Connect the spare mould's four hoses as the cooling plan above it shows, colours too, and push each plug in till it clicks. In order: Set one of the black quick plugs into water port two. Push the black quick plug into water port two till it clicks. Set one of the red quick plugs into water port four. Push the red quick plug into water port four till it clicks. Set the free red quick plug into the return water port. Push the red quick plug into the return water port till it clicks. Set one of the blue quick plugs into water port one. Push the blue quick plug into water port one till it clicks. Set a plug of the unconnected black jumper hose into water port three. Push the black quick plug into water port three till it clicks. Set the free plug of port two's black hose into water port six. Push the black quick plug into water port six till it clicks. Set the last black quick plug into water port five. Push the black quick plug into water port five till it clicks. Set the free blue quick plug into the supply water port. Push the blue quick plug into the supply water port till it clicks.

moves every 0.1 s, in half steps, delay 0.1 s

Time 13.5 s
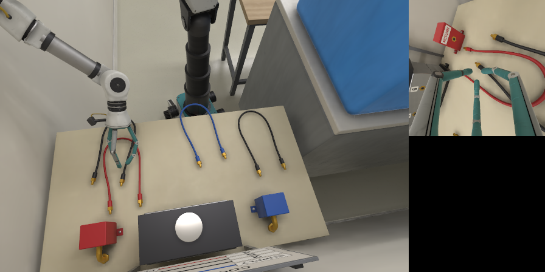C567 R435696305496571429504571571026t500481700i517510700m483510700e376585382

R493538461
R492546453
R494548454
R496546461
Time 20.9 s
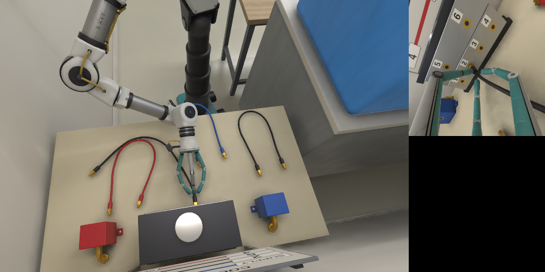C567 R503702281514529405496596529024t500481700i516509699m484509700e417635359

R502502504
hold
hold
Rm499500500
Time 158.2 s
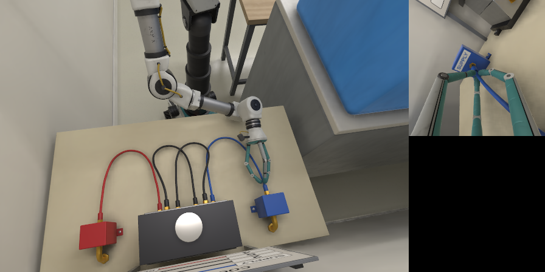C567 R569701291516524404496597524006t500491700i509506700m493505701e473658369

R498490465t500510497i489493496m512493495
R496492461t500516494i481489491m520488490
R495490458t500518492i476485488m525484487
R494490457
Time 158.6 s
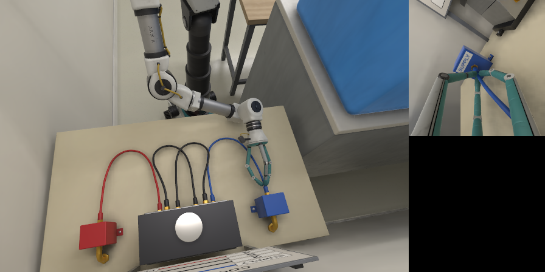C567 R569700288516524404496597524005t500495698i509508700m493507700e472657367

R494492457t500516494
hold
Rt500512496i480487491m521482491
Rt500506499i487491495m515486495
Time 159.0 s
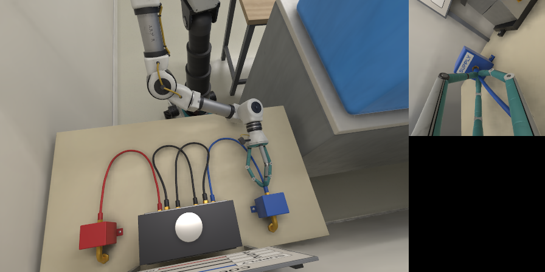C567 R569700287517525405496597524004t500498696i508506699m493509699e472657367

Rt500502500i491493496m511488497
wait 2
R495496478i490493497
R496498489t500503500
R498498499
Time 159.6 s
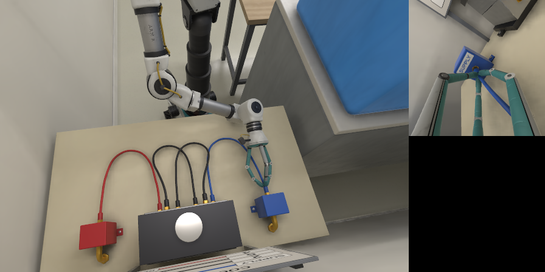C567 R569700288516525404496597524004t500497697i509506699m493509699e472657367

R499496504
R499496504t500501500i493496497m506492498
Rt500493501i500501499m498497500
Rt500488501i505503499m493500500
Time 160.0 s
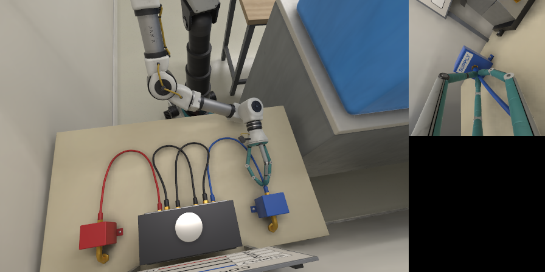C567 R569700289516524404496597524005t500494698i510505700m493508699e472657368

R500494497t500488502i505504500m492501500
Rt500494501m493501501
R502492504500500500500t500497500m496502500
R502472507504500501500t500495500i505503500m495503500
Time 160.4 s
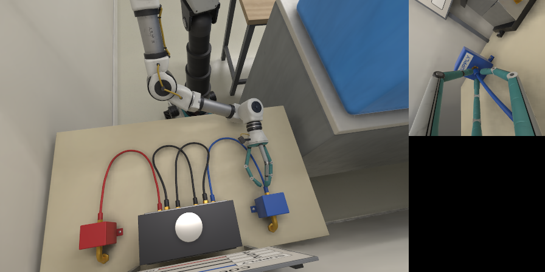C567 R569700288515524404496597524022t500482700i515508699m484509700e472657368

R501446508509500502500t500498500i502502500m499501500
R500418510514500501500t500494500i506504500m495503500
R500398510517500504500t500497500i502501500m498501500
R500388513520500503500t500493500i506503500m494504500e485476467
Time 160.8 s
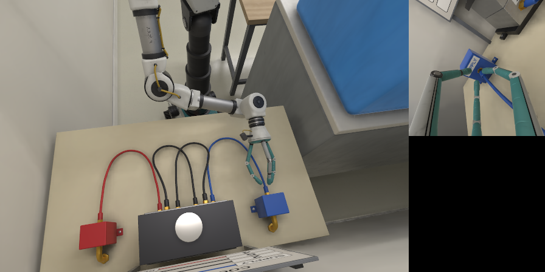C567 R569690289515530406495595530034t500476700i520512700m480512700e470656365

R500382513520500503500t500498500i502501500m498501500
R497382516520500503500t500494500i506504500m494504500
R489382517520500503500t500498500i502501500m498501500
R462398528522500505500t500493500i506504500m494504500
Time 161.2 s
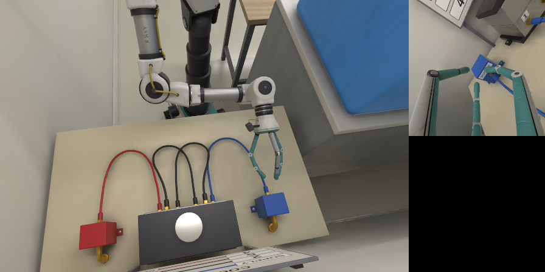C567 R568672291515542410493591541046t500470700i525515700m474515700e468652360

R431418542523500503500t500490500i509505500m491505500
R399448555522500505500t500485500i513508500m487508500
R380468560520502503500t500488500i511506500m489506500
R374482561519502505500
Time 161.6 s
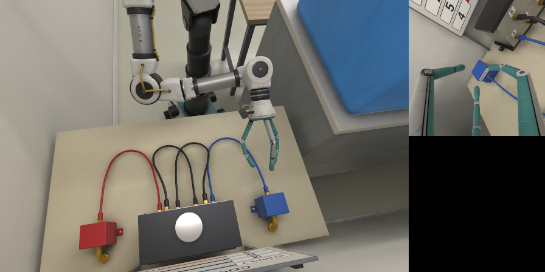C567 R555663299514553416492585552076t500455700i538522700m462522700e459651359

R378488559517502504500
R400490551515500504500
R426492538510500503500
R457494525
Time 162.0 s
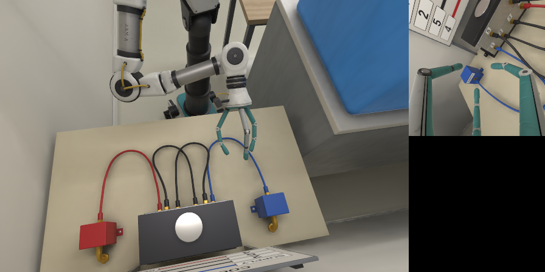C567 R537662307514560421490580559080t500453700i540523700m460523700e444651361

R480496512504502501500
hold
hold
R502498504
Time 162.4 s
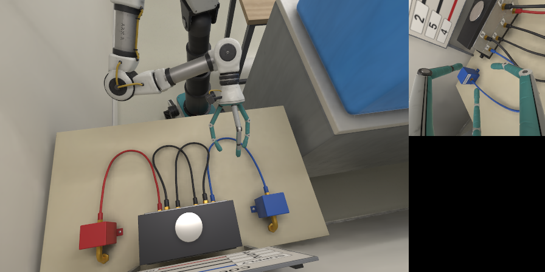C567 R535662308513562422490579561080t500453700i540523700m460523700e442651362

hold
hold
hold
hold
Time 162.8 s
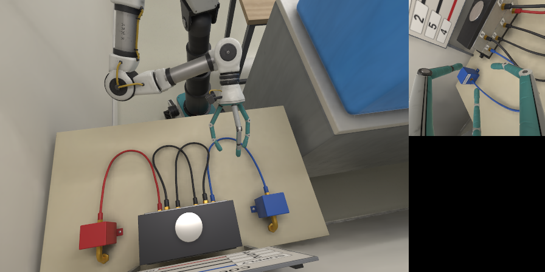C567 R535662308513562422490579561080t500453700i540523700m460523700e442651362

hold
hold
hold
hold
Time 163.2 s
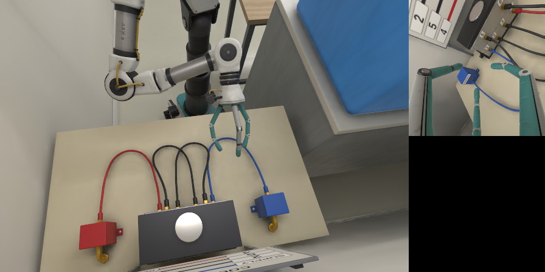C567 R535662308513562422490579561080t500453700i540523700m460523700e443651362

done
